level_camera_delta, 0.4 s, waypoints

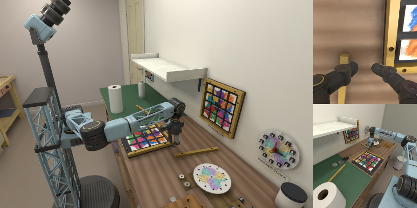R 115 682 870, -2 100 6, -33 -6 94, 24, tips 0 -24 175, 30 124 158, 0 23 178, -30 124 158. Base. Camera 1734, 0 42 91, 100 -1 0

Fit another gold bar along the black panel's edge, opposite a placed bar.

R668520494498510499501t500500500i500501500m500500500r500501500 B500500500
